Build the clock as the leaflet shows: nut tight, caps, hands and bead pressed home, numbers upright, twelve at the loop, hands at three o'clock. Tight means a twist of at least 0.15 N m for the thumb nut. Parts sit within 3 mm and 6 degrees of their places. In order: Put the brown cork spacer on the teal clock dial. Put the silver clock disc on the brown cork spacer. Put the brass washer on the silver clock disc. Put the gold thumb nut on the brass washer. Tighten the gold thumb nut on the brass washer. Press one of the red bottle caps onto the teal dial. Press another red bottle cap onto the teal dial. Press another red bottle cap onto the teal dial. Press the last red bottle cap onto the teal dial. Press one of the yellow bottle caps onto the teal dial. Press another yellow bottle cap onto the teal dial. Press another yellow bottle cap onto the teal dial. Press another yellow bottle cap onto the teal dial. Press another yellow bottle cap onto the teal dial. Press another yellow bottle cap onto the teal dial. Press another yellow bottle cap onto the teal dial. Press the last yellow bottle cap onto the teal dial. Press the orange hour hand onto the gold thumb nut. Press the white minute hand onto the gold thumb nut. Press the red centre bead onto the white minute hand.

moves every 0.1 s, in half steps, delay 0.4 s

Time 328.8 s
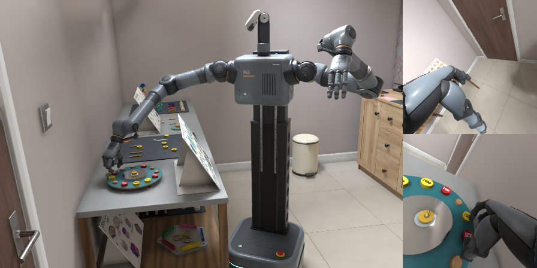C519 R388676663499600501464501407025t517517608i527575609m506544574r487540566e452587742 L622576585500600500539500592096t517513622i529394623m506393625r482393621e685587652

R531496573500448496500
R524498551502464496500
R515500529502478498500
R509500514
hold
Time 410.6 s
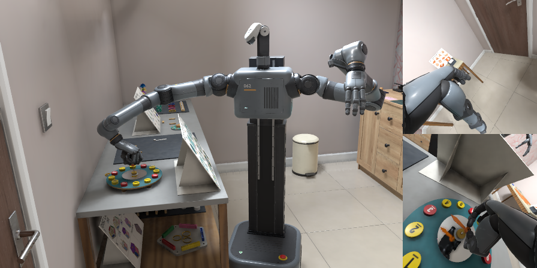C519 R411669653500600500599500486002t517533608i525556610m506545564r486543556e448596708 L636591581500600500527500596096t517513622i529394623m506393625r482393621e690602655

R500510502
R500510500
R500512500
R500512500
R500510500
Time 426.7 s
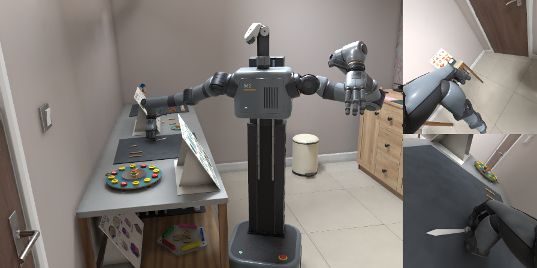C519 R413685799500600499492499400001t517532608i525556609m506544572r487540564e479613775 L636591581500600500527500596096t517513622i529394623m506393625r482393621e690602655

R500490500t501509496i499491495m500500499
hold
R500500500t501511495i499490494m500500498r500500499
hold
hold
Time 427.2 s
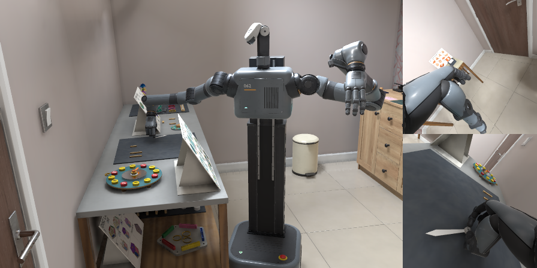C519 R413681799500600500492500400001t517532608i525556610m506544570r487541562e482613778 L636591581500600500527500596096t517513622i529394623m506393625r482393621e690602655

R497494490t502512494i499489493r500501499
R492488475500498500500
R484484451502496500500t503514493i499488492m500500499r500501499
R476484424500494500500
R472484402500488500500t503515493i499487492r500500499
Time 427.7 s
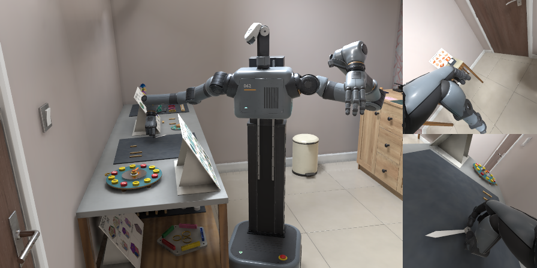C519 R413680798500600499492499400001t517532608i525556610m506544568r487541561e483613778 L636591581500600500527500596096t517513622i529394623m506393625r482393621e690602655

R469484387500484500500t503515492i499486491m500500499r500500499
R471484381500480500500
R473484382498474500500t503516492i499485490m500501498r500500499
R477484380498468500500e468502475
R479486378500464502500t503518491i499484489r500500499e462498473
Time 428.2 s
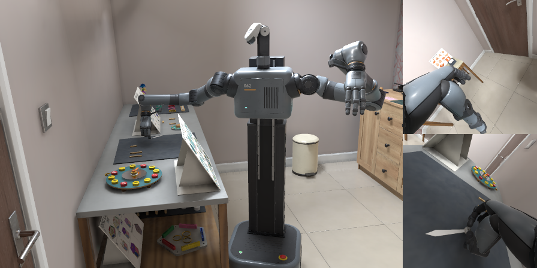C519 R407676777500600500501500400001t517532608i525556610m506544567r487542559e486617778 L636591581500600500527500596096t517513622i529394623m506393625r482393621e690602655

R485486379500460502500
R489486379498458500500t503519490i499483488m500500499r500501499
R492486377498452500500
R495488377500446500500t504520489i499482487r500501499
R499488380500442500500
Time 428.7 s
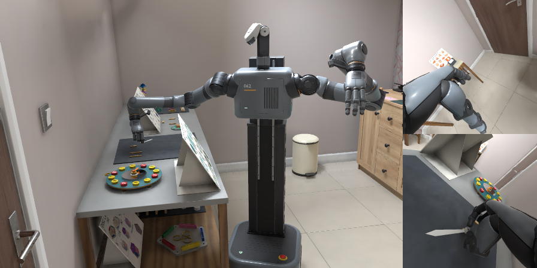C519 R401673748499600501527501404001t517532608i525556610m506545565r487542558e479618773 L636591582500600500527500596096t517513622i529394623m506393625r482393621e690602655

R503488380500440500500e439468431
R507490380500436500500e437448429
R509492386500434500500e442448419
R510492402498440500500e456464420
R510494423498450500500e469476431
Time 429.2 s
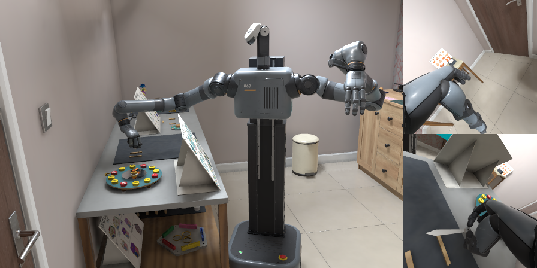C519 R400670715500600500569500428001t517532608i525556610m506545564r486543557e465618758 L636591581500600500527500596096t517513622i529394623m506393625r482393621e690602655

R508498448500466500500e482486450
R506498468500480500500e490492469
R503498486500490500500e495494486
Re498498496
hold
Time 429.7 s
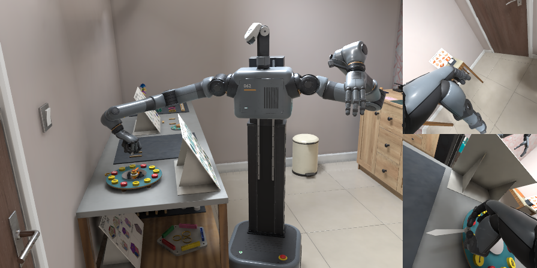C519 R403668688500600500597500475001t517532608i525556610m506545564r486543557e451606736 L636591581500600500527500596096t517513622i529394623m506393625r482393621e690602655

hold
Re500492502
Re496472502
Re490454497
Re490450493
R498498500e493454489
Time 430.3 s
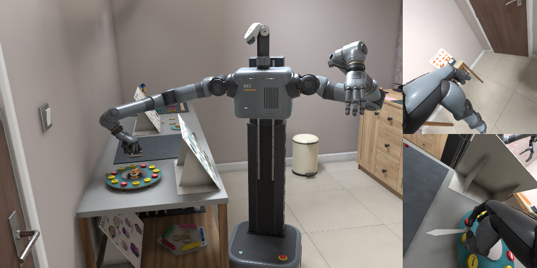C519 R403668686500600500598500479001t517532608i525556610m506545564r486543557e451605734 L636591581500600500527500596096t517513622i529394623m506393625r482393621e690602655

Re493458489
Re495462488
Re495460486
Re495456484
Re493452481
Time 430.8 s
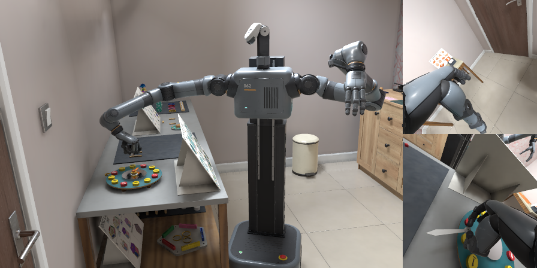C519 R403668686500600500598500479001t517532608i525556610m506545564r486543557e449594732 L636591581500600500527500596096t517513622i529394623m506393625r482393621e690602655

R500498500e493452481
Re491424463
Re496448476
R502502502500500500500e496458472 Le500500498
hold
hold
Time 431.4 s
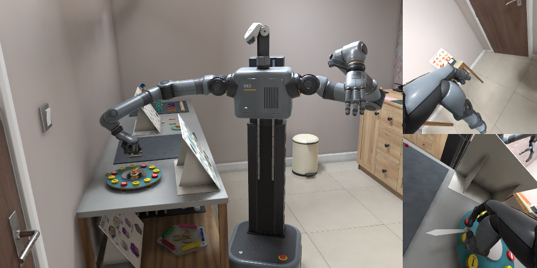C519 R403668686500600500598500479001t517532608i525556610m506545564r486543557e448589730 L636591582500600500527500596096t517513622i529394623m506393625r482393621e690602656

hold
R502502502500500500500
R500500496500496500500
R503500482500488500500
R507498460500472500500
